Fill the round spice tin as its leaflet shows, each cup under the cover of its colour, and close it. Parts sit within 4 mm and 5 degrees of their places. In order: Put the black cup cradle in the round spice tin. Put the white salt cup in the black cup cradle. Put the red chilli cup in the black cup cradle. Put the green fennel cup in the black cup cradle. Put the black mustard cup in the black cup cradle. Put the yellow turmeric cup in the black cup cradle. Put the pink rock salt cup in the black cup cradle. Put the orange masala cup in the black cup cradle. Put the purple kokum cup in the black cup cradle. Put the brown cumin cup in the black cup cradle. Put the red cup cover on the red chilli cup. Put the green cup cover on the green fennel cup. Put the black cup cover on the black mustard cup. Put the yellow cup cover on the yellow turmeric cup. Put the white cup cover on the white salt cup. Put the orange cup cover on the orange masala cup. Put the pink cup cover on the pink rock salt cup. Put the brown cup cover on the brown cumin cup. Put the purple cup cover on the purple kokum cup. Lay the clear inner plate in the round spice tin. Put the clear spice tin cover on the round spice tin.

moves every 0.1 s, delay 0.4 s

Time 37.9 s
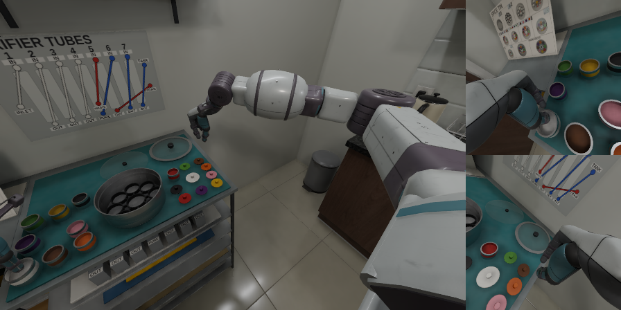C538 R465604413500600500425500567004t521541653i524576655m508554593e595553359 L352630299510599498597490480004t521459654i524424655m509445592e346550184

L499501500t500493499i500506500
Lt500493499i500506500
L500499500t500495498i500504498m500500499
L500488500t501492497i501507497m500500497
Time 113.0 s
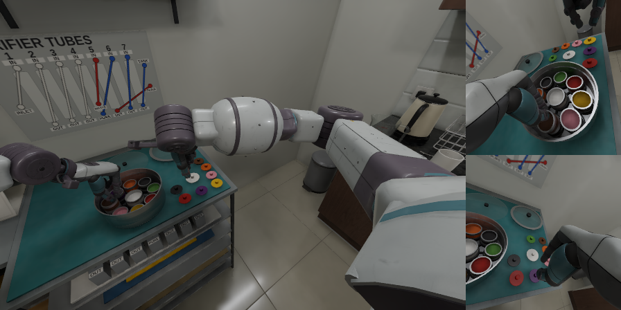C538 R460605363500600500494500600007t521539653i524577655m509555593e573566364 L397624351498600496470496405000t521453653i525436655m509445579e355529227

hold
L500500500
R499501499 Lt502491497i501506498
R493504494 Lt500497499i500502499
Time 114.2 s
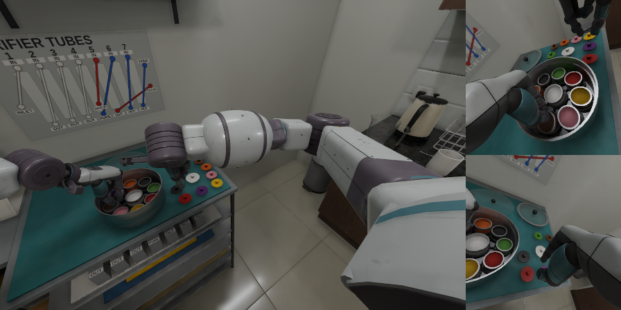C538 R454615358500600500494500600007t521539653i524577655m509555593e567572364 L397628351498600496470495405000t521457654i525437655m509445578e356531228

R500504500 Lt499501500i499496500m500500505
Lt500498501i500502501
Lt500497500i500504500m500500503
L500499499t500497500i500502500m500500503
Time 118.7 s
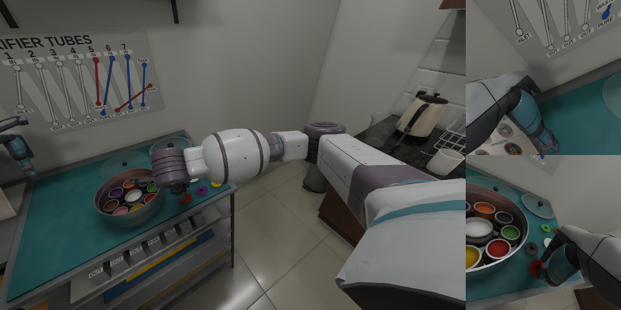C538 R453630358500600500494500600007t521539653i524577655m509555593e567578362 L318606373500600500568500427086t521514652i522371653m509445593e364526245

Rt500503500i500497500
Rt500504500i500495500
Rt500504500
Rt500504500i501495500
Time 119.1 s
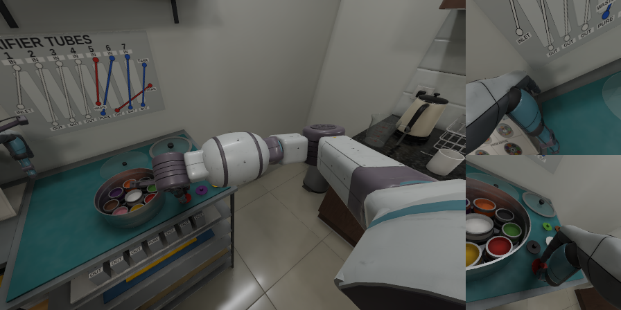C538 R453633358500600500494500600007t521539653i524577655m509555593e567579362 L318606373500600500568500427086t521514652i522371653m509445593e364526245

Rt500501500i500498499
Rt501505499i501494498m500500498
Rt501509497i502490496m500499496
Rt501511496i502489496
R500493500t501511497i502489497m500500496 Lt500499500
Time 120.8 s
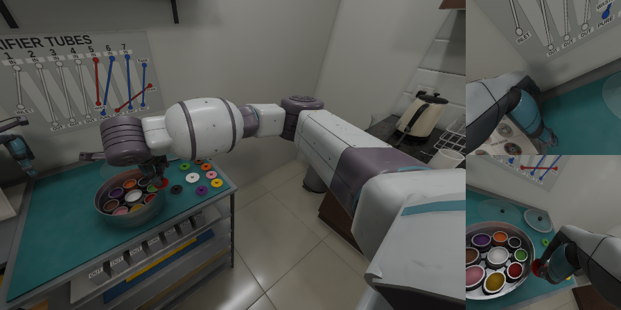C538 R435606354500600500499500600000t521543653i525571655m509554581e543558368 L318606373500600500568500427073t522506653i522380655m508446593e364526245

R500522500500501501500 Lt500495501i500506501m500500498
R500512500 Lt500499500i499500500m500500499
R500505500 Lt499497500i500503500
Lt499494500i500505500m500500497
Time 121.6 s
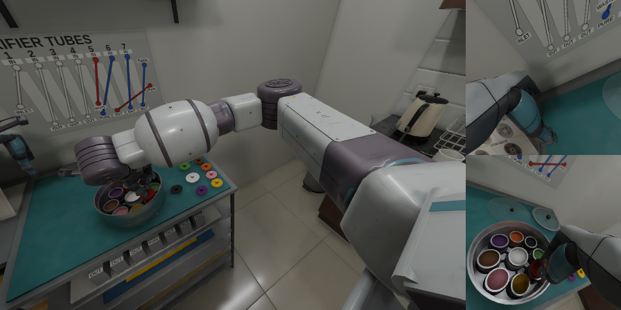C538 R425617351500600500503500600000t521543653i525571655m509555579e530549368 L318606373500600500568500427065t522500654i521385655m508446592e365526245

Lm500500501
hold
R501503501499500500500
R503509503497500499500
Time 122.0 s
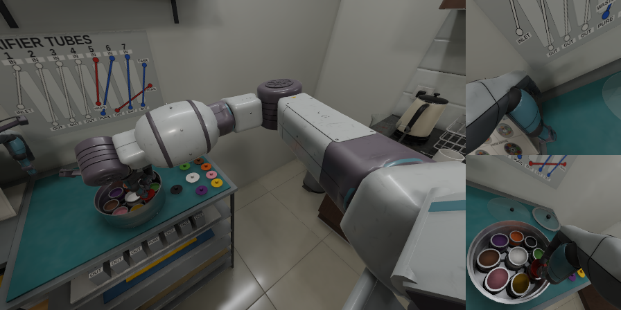C538 R425617351500600500503500600000t521543653i525571655m509555579e530549368 L318606373500600500568500427063t521499654i521386655m508446592e364526245

R504512504497500499500
R503511502498500499500
R500508501t503511497i501490497m500501500
R499508500
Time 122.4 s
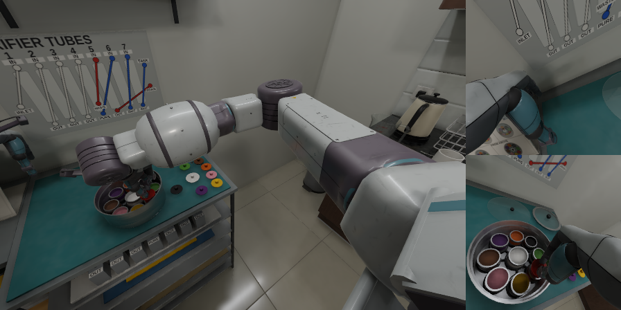C538 R425618351500600499503501600000t521543653i525571655m509555579e531550368 L318606373500600500568500427066t521501653i521383655m508446593e364526245

R500506500
hold
R500501500
hold
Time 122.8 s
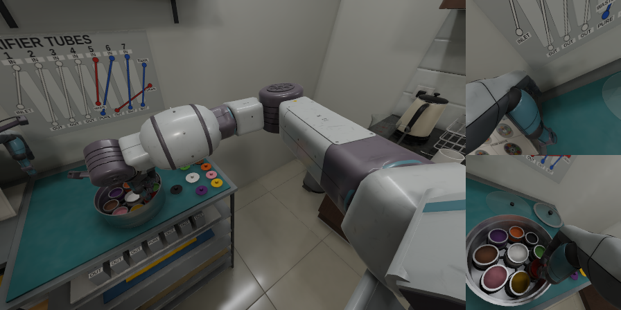C538 R426622352501600497503503600001t522542653i525571655m509556579e532552368 L318606373500600500568500427066t521501653i521383655m508446593e364526245

hold
Rt501506498i501495498 Li500501500
Rt500499500i500499500 Lt500496501i500505501m500500499
Ri500501500 Lt500499500i500502500m500500499
Lt500498500i500502500
Rt501500500i500501500 Lt500495500i500505500m500500498
Rt501499500i500502500 Lt500501500i500499500m500500501
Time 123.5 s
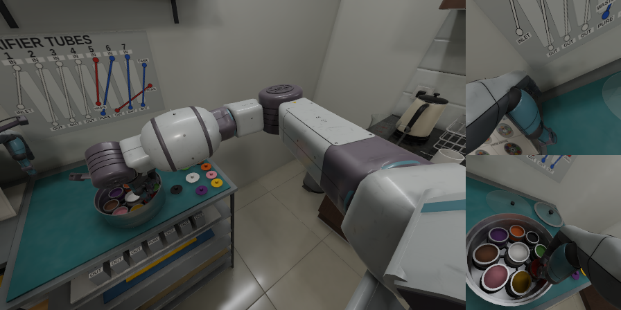C538 R426623352501600497503503600001t522542653i524571655m509556579e532553368 L318606373500600500568500427066t521501653i522383655m508446593e364526245

Rt500495500i499506500m500500501 Lt500501500i500498500m500500501
Rt500494500i499508500m500501504
Rt499497500i498508500m500498508
Rt499500500i499507500m500496507
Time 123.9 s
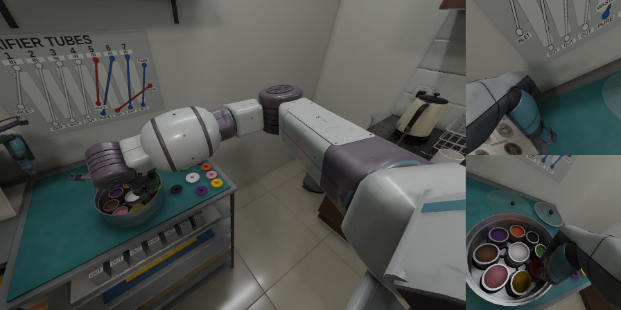C538 R426623352501600497503503600003t522541653i524572655m509556579e532553368 L318606373500600500568500427061t521498654i522387655m508446592e364526245

R500493500i499505500m500499507e501493501 Lt500498500i500503500
R500479500m500500506e501487501 Lt501500500i500501500
R501470504t500501500i500499500m500502504e505483502 Lt500496500i500505500m500500498
R503472509500499500500i500496500m500500503e508485502 Lt500499500i500501500m500500501
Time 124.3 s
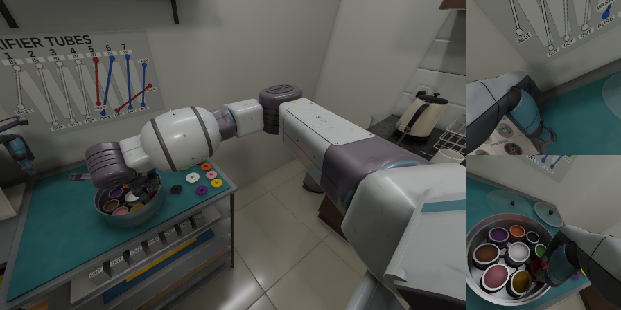C538 R426623352501600497503503600011t522535653i524578655m509556583e532553368 L318606373500600500568500427063t521499654i522386655m508446593e364526245

R508482520500498500500t500501500i500498500e517489503 Lt500497500i500504500m500500501
R512491536501498501500t500501500e527493503 Lt500497500i500504500m500500501
R517499548501498501500t500505499i500497499m500500499e534496503 Lt500493500
R519502554t500501500i500499500m500500501e535498502 Lt500497500i500504500
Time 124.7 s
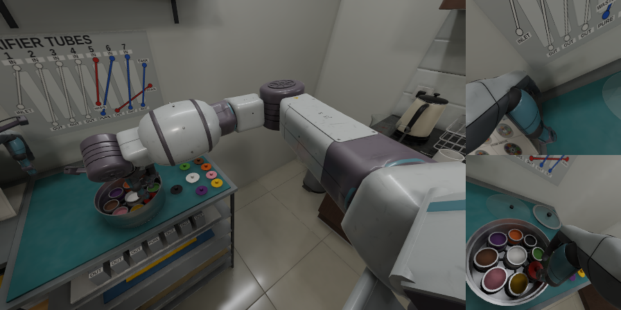C538 R426617353501600497503503600011t521537653i523583655m509554591e533549368 L318606373500600500568500427061t522497654i522388655m508446592e365526245

R519504555501498500500i500501500e533499501 Lt500497500i500504499
R518504555502498501500t500503499i500498499m500500499e531499500 Lt500497500i500504497
R519508553502497501500t500499500i500500501m500501500e529501499 Lt500495497i500505493
R519513553t500499500i500502500e527504499 Lt500494494i500504492
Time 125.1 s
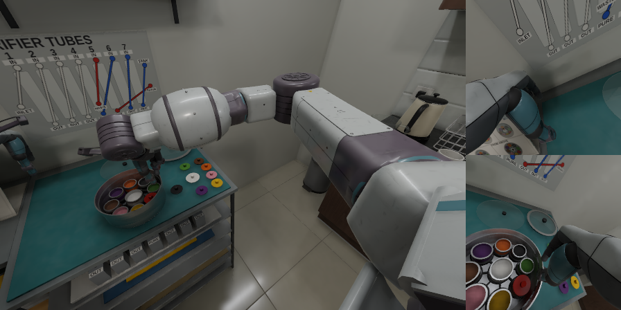C538 R431612365501600498500502600008t522538653i523580654m509554592e542545369 L318606373500600500568500427054t522493654i522393655m508446593e365526245

R517518547501498501500t500503500i500498500m500500499e521507498
R513525536501498501500t500499500i500499500m500500501e515511498 Lt500497494
R507524522t500501500i500498500m500499500e507509499 Lt500498495i500500499
R503521509t500505499i501495499m500500498 Lt500499497
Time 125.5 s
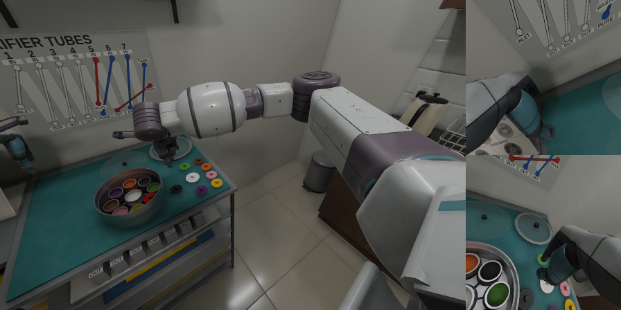C538 R439614387501600499497501600005t522541653i523579654m509554592e555545369 L318606373500600500568500427046t522488653i522399651m508446593e364526245

R500513501t501509498i502491498m500499496
Rt500497501i500500501m500500501
R500502499
Ri499505501
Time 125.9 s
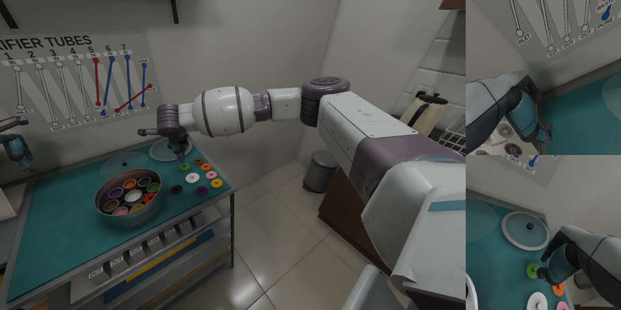C539 R444623403500600499494501600006t521540653i523578655m509554593e560549368 L318606373500600500568500427039t522483646i522401646m508446593e364526245

R500501500
R500501500t500499500
hold
hold
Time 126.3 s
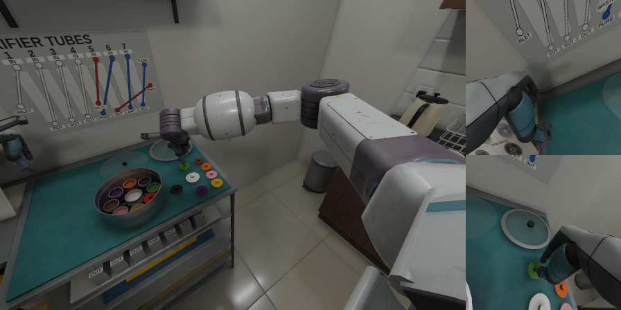C538 R444625403500600500494500600003t522541653i524576655m509554592e561550368 L318606373500600500568500427039t522483644i522401645m508446593e364526245

hold
R500509500
R499517501
R499520500
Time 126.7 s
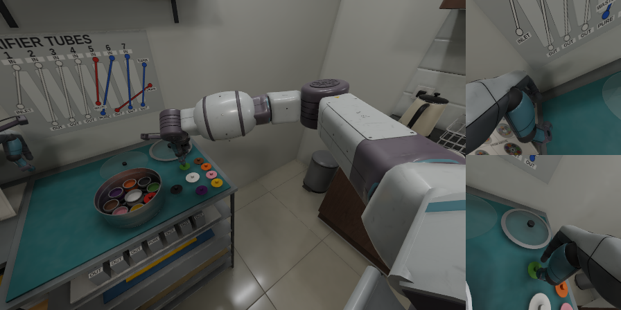C538 R444626403500600500494500600007t521539653i524577655m509554593e561550368 L318606373500600500568500427039t522483644i522401645m508446593e364526245

R499514500
R500508499
R500502500
hold
Rt500503500
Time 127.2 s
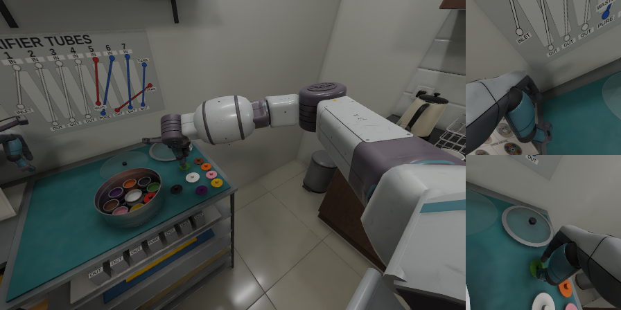C538 R444631403500600500494500600007t521539653i524577655m509554593e560552368 L318606373500600500568500427039t522483644i522401645m508446593e364526245

Rt500506500i500497501
hold
Rt500505500i500495500
Rt500500499i501493500
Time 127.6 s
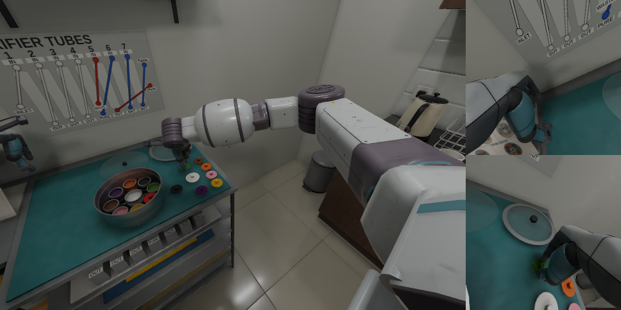C538 R444633403500600500494500600007t521539653i524577655m509554593e560553368 L318606373500600500568500427039t522483644i522401645m508446593e364526245

Rt500502499i501497499
Rt500507498i501493498m500500499
Rt501512497i501490496m500499496
R500498500t502514496i502488496 Lt501498497i501502497
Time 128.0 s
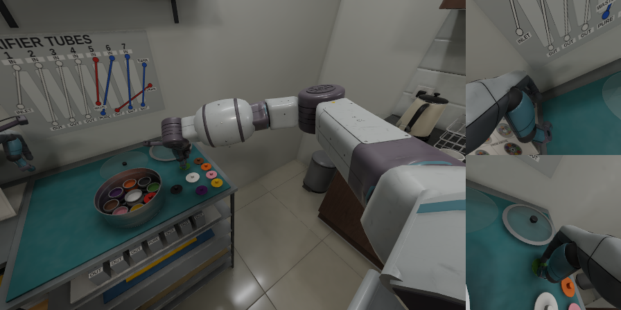C538 R444633403500600500494500600001t521543654i524575656m509554593e560553368 L318606373500600500568500427039t522483644i522401645m508446593e364526245

R499486499500498500500t502513496m500500496e503492500 Lt500498500i500502500
R498472497500496500500m500500496e503483501 Lt500496499i500504499m500500497
R494458490500494500500m500500496 Lt501498495i501502495m500500499
R491454480500493500500 Lt502497492i502503492m500500501
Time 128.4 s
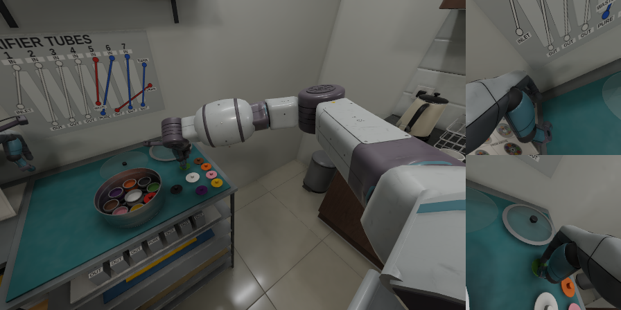C538 R444633403500600500494500600000t521544653i524573655m509554592e560553368 L318606373500600500568500427039t522483644i522401645m508446593e364526245

R483455469500492500500m500500496 Lt502498492i502502492
R479465460500492500500e488485501 Lt501497495i501504496m500500501
R475476454500491499500m500500496e483487502 Lt500496497i500505498
R474482452500491499500e477490501 Li500505500
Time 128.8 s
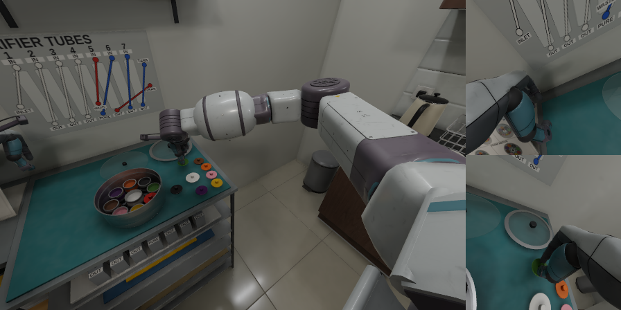C538 R443623402500600500489500599000t521544653i524573655m509554586e561548368 L318606373500600500568500427033t522479642i523405643m508446591e364526245

R474491450499491499500m500501497e475496501 Li500504500
R474493453499492500500e473497500 Lt500497500i500505500
R480502461499493500500e477501500 Lt500495500
R485507472499495500500m500501499 Li500503500
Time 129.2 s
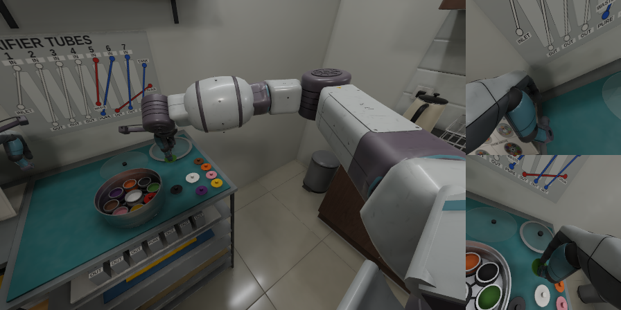C538 R435608387499600501478499598000t521544653i524573655m509554582e557542369 L318606373500600500568500427027t524475634i525410635m508446593e364526245

R492520485499495500500 Lt500496500
R497530494500495500500 Lt500497500
R500528500500496500500e502512500 Lt500501500i500502500m500500499
R500518501e502506500 Lt500501500i500501500m500500499
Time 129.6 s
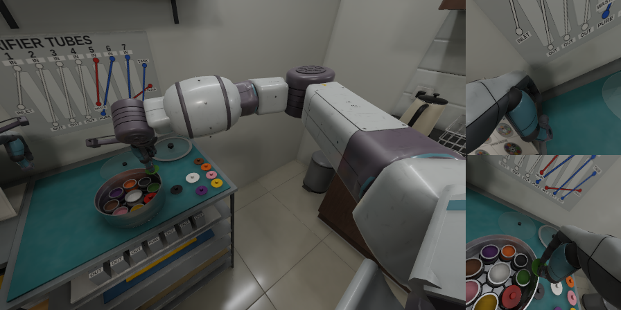C538 R425606368500600500467500594000t521544653i524573655m509555579e547542369 L318606373500600500568500427021t524471633i525415635m508446593e365526245

R500508500 Lt500501500
Lt500498500i500499500m500500501
R500501500
R500501501
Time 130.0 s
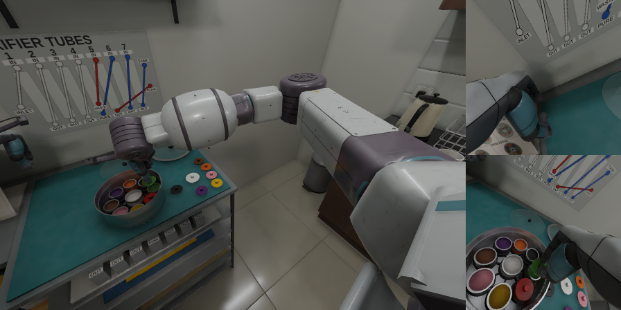C538 R423615364501600500461500592000t521544653i524573655m509556579e545546369 L318606373500600500568500427016t524468633i526417635m508446593e364526245

hold
hold
hold
R502505501
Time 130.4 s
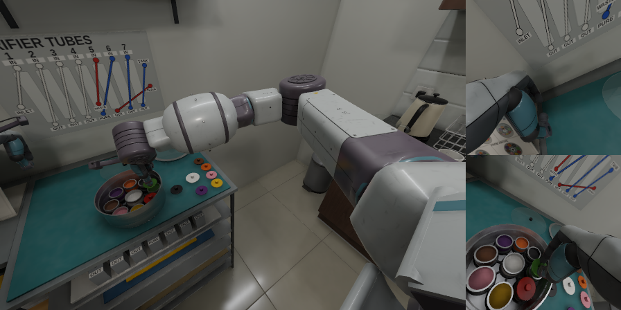C538 R423617364500600500460500592000t521544653i524573655m509556579e545547369 L318606373500600500568500427016t524468633i526417635m508446593e364526245

R504510503500500501500
R504513503
R502510501
R500509500t503512496
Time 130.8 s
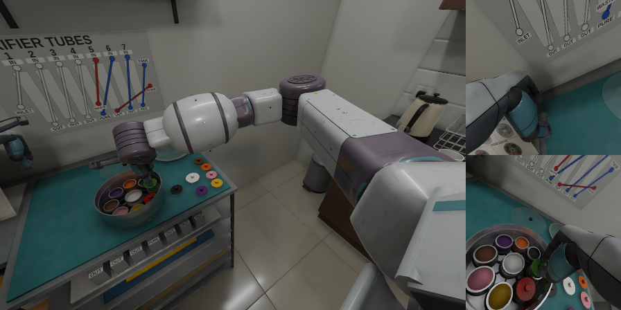C538 R423618364500600500460500592000t521544653i524573655m509556579e545547369 L318606373500600500568500427015t524467633i526417635m508446593e364526245

R500508499
R500505500
hold
R500501500
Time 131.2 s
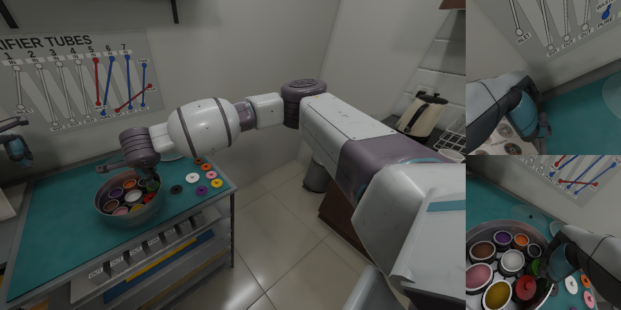C539 R424622365499600500460500592000t521544653i524573655m509556579e547550369 L318606373500600500568500427015t524467633i526417635m508446593e364526245

hold
Rt502509498i501491497
Rt500503499i500497499
Rt500499500i500501500
hold
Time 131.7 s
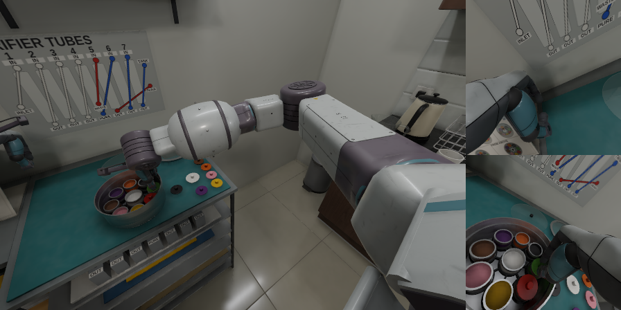C538 R424624365499600500460500592000t522544653i524573655m509556579e547551369 L318606373500600500568500427015t524467633i526417635m508446593e364526245

Rt500499500i500501500
Ri500501500
Rt501497500i500503500
Rt500495500i499506500m500499503
Ri499506500m500500505
Ri499506500m500499507
R500498500i499504500
R500488500m500498506e500491501
R500477501i499500500m499500508e501485501
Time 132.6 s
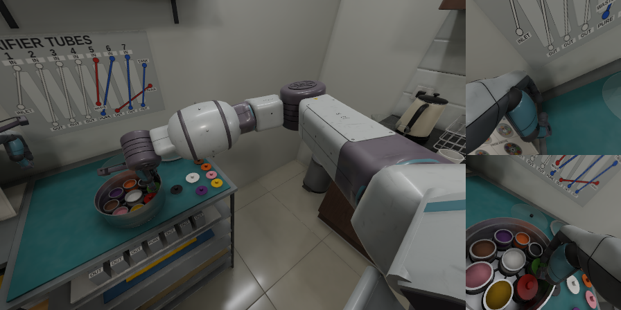C538 R424624365499600500460500592005t522540653i524576655m509555579e547551369 L318606373500600500568500427015t524467633i526417635m508446593e364526245

R503471501t500503500i500498500m499501506
R509473502t500506499i501494499m500501501
R521484505t500501500i501497500m500500501
R532495509t500501500i500497500
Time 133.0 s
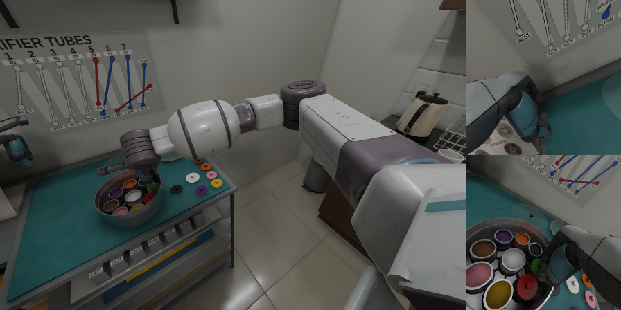C538 R424622365499600500460500592010t522537653i523582655m509554587e547550369 L318606373500600500568500427015t524467633i526417635m508446593e364526245

R537508511t500504499i500496499m500500498e539499498
R535518510t500498500i500499500m500500501
R524526507
R513530504500500499500m500500502
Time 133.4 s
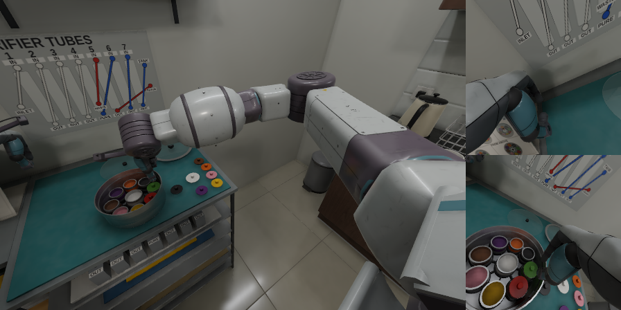C538 R428612366499600500460499592005t522541653i524578654m509554592e552545369 L318606373500600500568500427015t524467633i526417635m508446593e365526245

R504526501
R500517500
R499508500
hold
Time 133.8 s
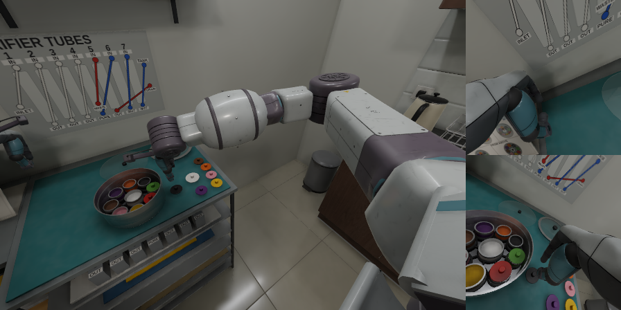C538 R441618369499600500460500592005t522540653i524577655m508554593e565547368 L318606373500600500568500427015t524467633i526417635m508446593e364526245

R500500500
hold
hold
hold
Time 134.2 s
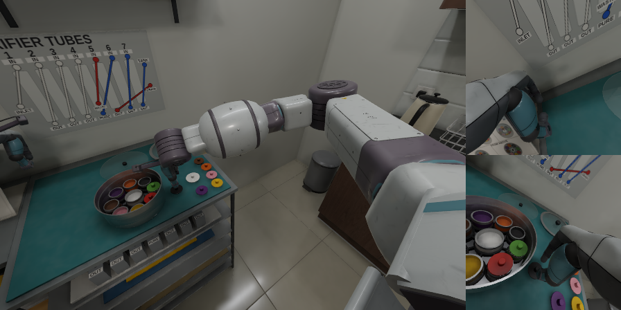C539 R442626369500600500460500592007t521538653i524577655m509554593e566550367 L318606373500600500568500427015t524467633i526417635m508446593e365526245

R500509500e499501500
R501517500e498504500
R501519500
R501514500
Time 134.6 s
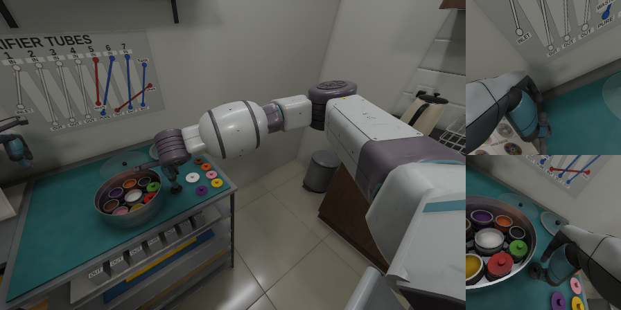C538 R442626370500600500460500592007t521538653i524577655m509554593e566551368 L318606373500600500568500427015t524467633i526417635m508446593e364526245

R500507500
hold
hold
Rt500501500i500499500
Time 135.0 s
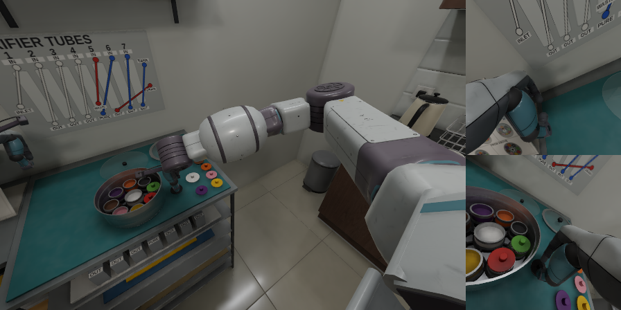C538 R443632370500600500460500592007t521538653i524577655m509554593e565552368 L318606373500600500568500427015t524467633i526417635m508446593e364526245

Rt500504500i500496500
hold
Rt500504500i501495500
Rt500503500i500497500
Rt500501499i500498499
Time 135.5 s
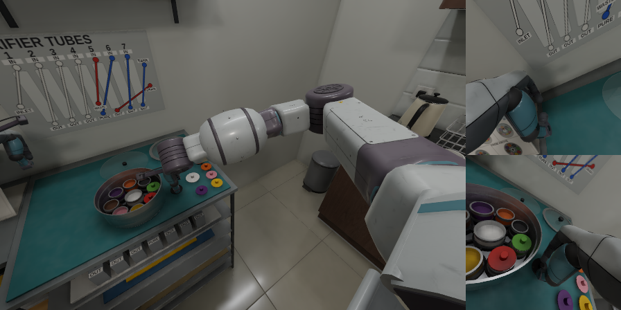C538 R443633370500600500460500592007t521538653i524577655m509554593e565553368 L318606373500600500568500427015t524467633i526417635m508446593e364526245

Rt500505499i501494498m500500497
Rt501509497i502490496m500499496
R500498500t501511497i502490497
R500488500500497500500t501511497i501490497m500500496
